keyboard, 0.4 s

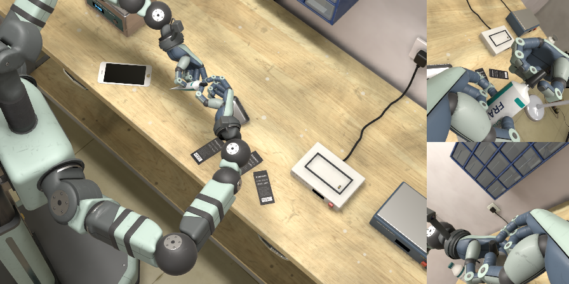R 21 1474 926, -80 -8 60, 59 10 80, 10, tips 15 23 90, 14 56 92, 5 37 62, -8 34 55. L -5 1515 932, 1 26 -97, -79 -58 -17, 19, tips 13 -17 91, 15 -58 91, 5 -38 53, -8 -36 46. Camera 1794, 3 89 46, 100 -3 0

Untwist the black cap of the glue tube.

R> d1 f1 w1 k2 e2 j1 x1 L> d1 f1 w1 i2 q2 l1 x15
